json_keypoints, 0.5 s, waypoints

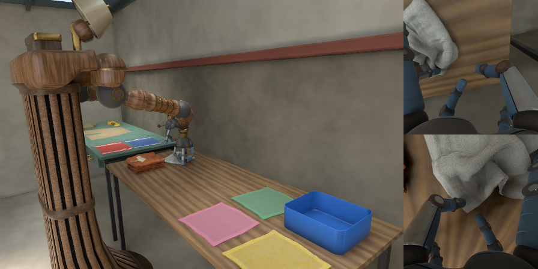R 734 150 30, -3 2 -100, 76 -65 -3, 37, tips 0 -28 179, 143 0 160, 0 28 179, -144 0 160. L 820 385 133, 13 0 -99, -42 91 -6, 34, tips 0 27 179, 146 0 158, 0 -26 179, -140 0 163. Base. Camera -379 -1419 649, 62 75 -22, 77 -64 -4
{"right": {"points": [736.6, 148.0, 149.5, 712.0, 168.5, 30.5, 755.1, 131.6, 28.7], "thumb": [0.0, -28.3, 178.9], "index": [143.4, 0.2, 159.9], "middle": [-0.1, 28.0, 178.7], "ring": [-143.8, 0.2, 159.6]}, "left": {"points": [804.4, 385.2, 252.3, 809.2, 408.9, 131.8, 831.7, 360.5, 135.0], "thumb": [0.0, 26.8, 178.7], "index": [145.8, 0.0, 157.7], "middle": [0.1, -26.3, 178.7], "ring": [-139.9, -0.2, 162.8]}, "base": [0.0, 0.0, 0.000]}

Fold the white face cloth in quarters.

{"right": {"points": [739.2, 147.5, 134.4, 720.5, 163.7, 15.4, 749.9, 137.4, 13.7], "thumb": [0.0, -18.5, 174.5], "index": [141.4, 0.2, 161.0], "middle": [0.5, 14.5, 172.4], "ring": [-141.7, 0.2, 161.6]}, "left": {"points": [804.3, 385.3, 252.2, 809.1, 409.1, 131.6, 831.7, 360.4, 134.9], "thumb": [0.0, 26.5, 178.8], "index": [146.4, 0.0, 157.7], "middle": [0.1, -27.2, 178.8], "ring": [-145.6, -0.2, 157.2]}}
